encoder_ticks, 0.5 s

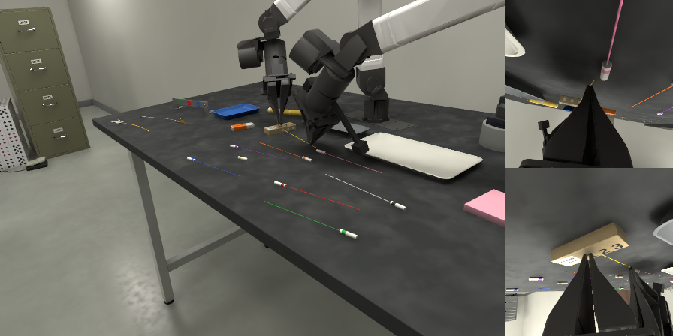R joints -36 4 124 57 54 -98, 304 -396 877, 28 52 -81, -88 48 0, 3. L joints 60 54 57 30 67 -24, 315 -246 865, -6 -69 -72, 100 -6 -3, 0. Camera 767 356 1142, -40 -82 -41, -88 47 -8
1643,2096,3457,2697,2665,928,3,2733,2664,2700,2390,2808,1772,0

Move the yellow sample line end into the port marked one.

1642,2096,3457,2697,2665,927,3,2733,2683,2660,2414,2806,1765,0
